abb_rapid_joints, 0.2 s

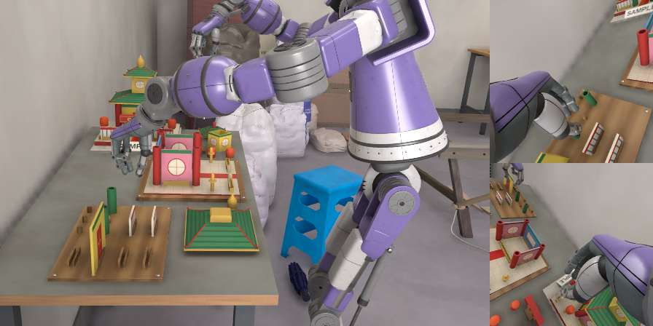R joints 50 58 -13 99 80 -85 -19, 476 -324 1109, 1 0 -100, 77 64 1, 20, tips 15 30 125, 24 65 125, 6 64 125, -10 40 66. L joints 75 59 -81 88 71 -37 9, 538 272 934, 2 -1 -100, -91 41 -2, 18, tips 15 -30 124, 24 -63 125, 6 -63 126, -10 -40 66. Torso joints 515. Base. Camera 205 1343 1346, 7 -94 -33, -99 -9 5
T_ROB_R: MoveAbsJ [50.5,57.9,-13.2,99.4,79.8,-84.9,-19.4], vmax, fine, tool0;
T_ROB_R: g_MoveTo 19.7;
T_ROB_R: Set_thumb [14.8,29.6,124.7];
T_ROB_R: Set_index [23.6,64.6,125.0];
T_ROB_R: Set_middle [6.0,64.0,125.1];
T_ROB_R: Set_ring [-9.9,39.9,65.7];
T_ROB_L: MoveAbsJ [75.4,59.0,-80.6,88.2,70.9,-37.3,8.7], vmax, fine, tool0;
T_ROB_L: g_MoveTo 17.7;
T_ROB_L: Set_thumb [15.0,-30.3,124.4];
T_ROB_L: Set_index [23.8,-62.9,125.3];
T_ROB_L: Set_middle [6.0,-63.3,125.5];
T_ROB_L: Set_ring [-10.1,-40.2,65.8];
Set_torso [515.1];
Set_base [0.0,0.0,0.0];

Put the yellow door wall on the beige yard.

T_ROB_R: MoveAbsJ [50.4,57.9,-13.3,99.3,79.8,-84.8,-19.4], vmax, fine, tool0;
T_ROB_R: g_MoveTo 20.2;
T_ROB_R: Set_thumb [14.8,29.4,124.7];
T_ROB_R: Set_ring [-9.9,39.8,65.4];
T_ROB_L: MoveAbsJ [74.3,60.4,-79.5,84.5,67.1,-37.4,16.4], vmax, fine, tool0;
T_ROB_L: Set_thumb [14.9,-30.4,124.0];
T_ROB_L: Set_index [23.8,-62.9,126.0];
T_ROB_L: Set_middle [6.0,-63.6,125.6];
T_ROB_L: Set_ring [-10.0,-40.2,65.9];
